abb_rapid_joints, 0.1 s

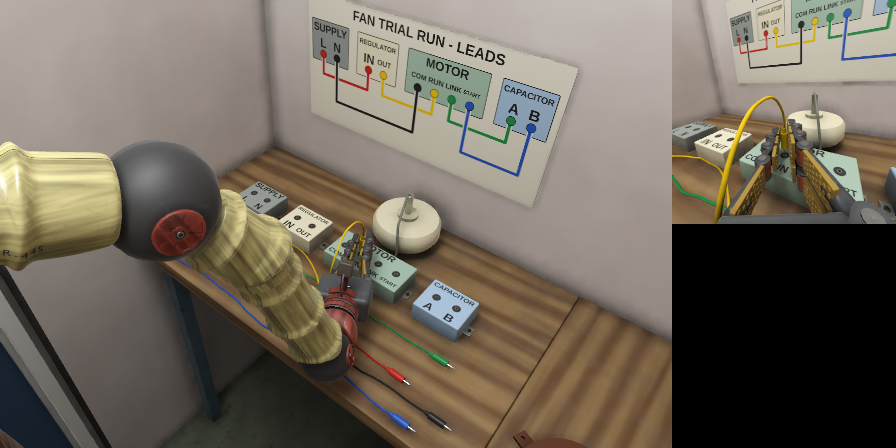R joints 10 46 54 61 134 72 14, 807 52 903, 83 55 -8, 55 -84 1, 10. Torso joints 293. Base. Camera 264 -442 1597, 52 54 -66, 73 -69 1
MoveAbsJ [10.4,46.2,53.7,60.5,133.6,71.7,13.7], vmax, fine, tool0;
g_MoveTo 10.4;
Set_torso [293.4];
Set_base [0.0,0.0,0.0];

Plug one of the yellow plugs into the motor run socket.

MoveAbsJ [10.3,46.9,53.6,60.1,133.7,71.8,13.6], vmax, fine, tool0;
g_MoveTo 0.0;
